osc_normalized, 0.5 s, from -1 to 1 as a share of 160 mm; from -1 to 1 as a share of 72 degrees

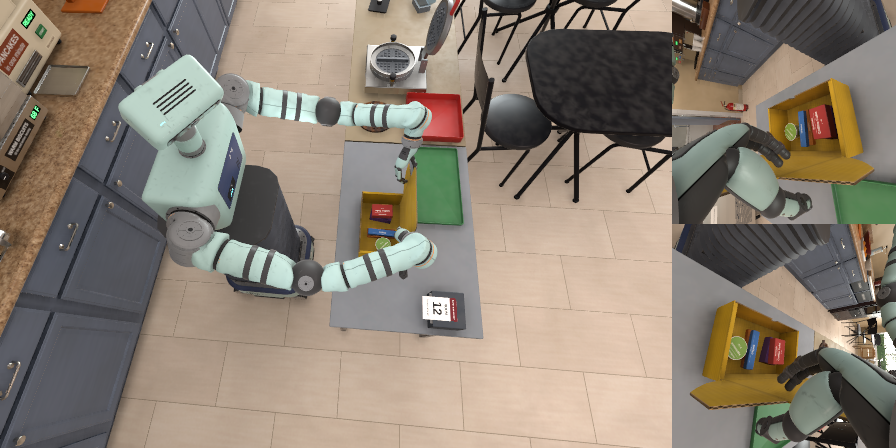R 644 -117 229, 47 12 -88, -63 74 -23, 44, tips 13 11 105, 18 67 105, 4 67 105. L 640 136 229, 46 -10 -88, 61 76 24, 44, tips 12 -11 105, 18 -68 105, 3 -67 105. Base. Camera 469 -450 1171, -6 37 -93, 100 9 -3

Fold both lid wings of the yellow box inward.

[-0.065, 0.007, -0.103, 0.133, 0.053, -0.270, -0.08, 0.000, 0.000, 0.000, 0.000, 0.000, 0.000, 0.000, 0.000, 0.000, -0.063, -0.011, -0.107, -0.137, 0.050, 0.270, -0.09, 0.000, 0.000, 0.000, 0.000, 0.000, 0.000, 0.000, 0.000, 0.000, 0.000, 0.000, 0.000]
